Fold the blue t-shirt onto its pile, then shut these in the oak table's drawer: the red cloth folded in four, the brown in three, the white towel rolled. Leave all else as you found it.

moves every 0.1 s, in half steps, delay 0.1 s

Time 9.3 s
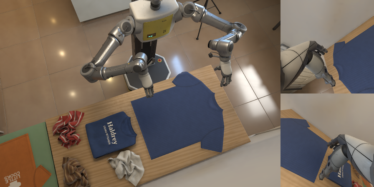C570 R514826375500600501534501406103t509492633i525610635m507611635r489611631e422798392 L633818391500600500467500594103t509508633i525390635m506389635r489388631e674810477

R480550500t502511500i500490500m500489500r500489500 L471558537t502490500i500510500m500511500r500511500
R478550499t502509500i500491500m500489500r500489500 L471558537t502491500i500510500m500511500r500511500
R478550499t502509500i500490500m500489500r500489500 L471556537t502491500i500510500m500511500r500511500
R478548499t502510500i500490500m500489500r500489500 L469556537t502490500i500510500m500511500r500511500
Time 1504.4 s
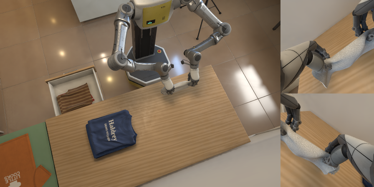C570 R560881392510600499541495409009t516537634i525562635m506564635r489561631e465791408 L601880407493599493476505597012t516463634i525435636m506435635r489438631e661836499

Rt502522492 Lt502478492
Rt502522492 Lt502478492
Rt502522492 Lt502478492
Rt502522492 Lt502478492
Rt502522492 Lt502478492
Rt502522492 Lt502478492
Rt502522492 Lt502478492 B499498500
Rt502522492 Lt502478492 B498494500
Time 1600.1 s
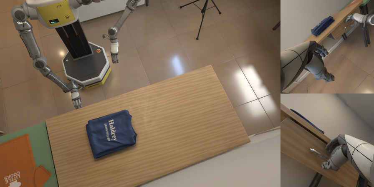C570 R372935371529547417515412456047t514522634i525588636m506583636r489580631e296876451 L445907477502598483493517598079t511497634i525401635m507401635r489401631e492818569

R484480532i500501499m500504499e460498495
R484480534
R484480534
R484480534
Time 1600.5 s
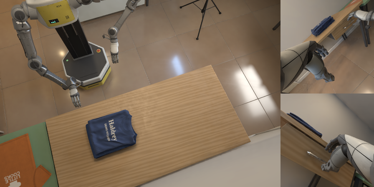C570 R369931378529547417515412456054t513516634i525586635m506586635r489587631e286876451 L445907477502598483493517598079t511497634i525401635m507401635r489401631e492818569

R482478534500500500500t500498499i500501500m500502500r500501500
R478474536508500503500t499495499i500505500m500506500r500505500
R473470537513500506500t499492499i500508500m500509500r500508500
R471468537515500506500t498490500i500511500m500511500r500511500
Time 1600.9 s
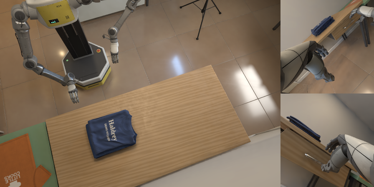C570 R365926386528550418516413453058t513514634i525588635m506588635r489588631e275876452 L445907477501598483493517598079t511497634i525401635m507401635r489401631e492818569

R471468537516500504500t498490500i500510500m500510500r500510500e443486501
R471466537516500504500r500507500
R471468537515500506500
R471468537515500506500
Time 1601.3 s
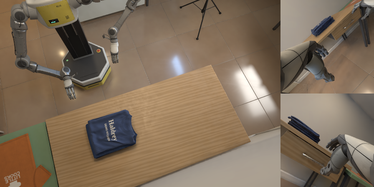C570 R359920394526561425520421442081t511502633i525600635m506600635r489601631e262873453 L445907477502598483493517598079t511497634i525401635m507401635r489401631e492818569

R471470537516500504500
R471470537516500504500e459484503
R472470535517500506500t500499500i500501500m500501500
R470472531519498508500t499496500i500505500m500504500r500504500
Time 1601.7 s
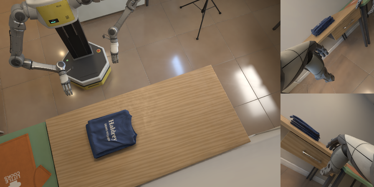C570 R353913403524571434523430433083t511501633i525601635m506601635r489602631e251870455 L445907478502598483493517598079t511497634i525401635m507401635r489401631e492818569

R471474527519496508500t499492500i499507500m500508500r500508500
R471474525519496508500t499491500i499506501m500510500r500509500
R471474525519496506500r500507500
R471474525519496506500i500504500e467466490
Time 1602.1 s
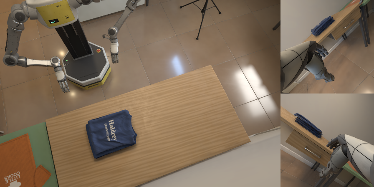C570 R347908410520582446529443424098t509494633i525608635m506608635r489609631e243865455 L445907477502598483493517598079t511497634i525401635m507401635r489401631e492818569

R469474526519496508500e469464486
R471474525519496508500
R471474525519496508500
R471474525519496508500
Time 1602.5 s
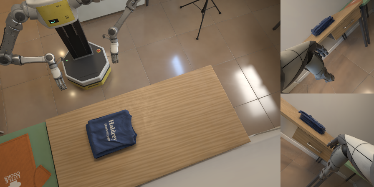C570 R340903416517590460535456417104t509491633i525610636m506612635r489612632e236858453 L445907477502598483493517598079t511497634i525401635m507401635r489401631e492818569

R475478523517496508500
R484486514511498505500
hold
R500498502500500500500
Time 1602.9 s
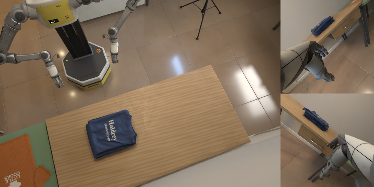C570 R335899420513595471539469414104t509491633i525610636m506612635r489612632e231852451 L445907477502598483493517598079t511497634i525401635m507401635r489401631e492818569

hold
hold
R498500500
hold
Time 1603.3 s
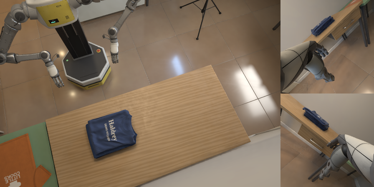C570 R335899420513595471539469414104t509491633i525610636m506612635r489612632e231852451 L445907477502598483493517598079t511497634i525401635m507401635r489401631e492818569

hold
hold
hold
hold
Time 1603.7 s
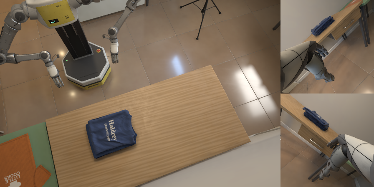C570 R335899420513595471539469414104t509491633i525610636m506612635r489612632e231852451 L445907477502598483493517598079t511497634i525401635m507401635r489401631e492818569

hold
hold
hold
hold
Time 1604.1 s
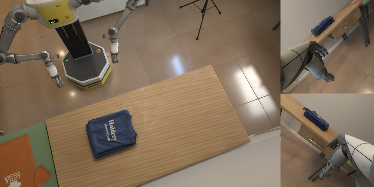C570 R335899420513595471539469414104t509491633i525610636m506612635r489612632e231852451 L445907477502598483493517598079t511497634i525401635m507401635r489401631e492818569

done
